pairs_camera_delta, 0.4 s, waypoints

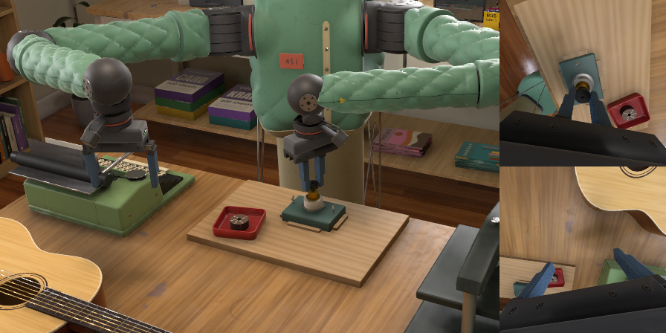R -245 27 1518, 8 88 47, -99 0 16, 110. L 138 35 1704, 8 88 47, -85 30 -42, 26. Camera 949, -7 -88 -47

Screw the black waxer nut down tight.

R: position x=+0 y=+0 z=+0 rotation rx=+0.0 ry=+0.0 rz=+0.1 | L: position x=-1 y=+0 z=+1 rotation rx=+4.1 ry=+45.8 rz=+24.5 grip=-26
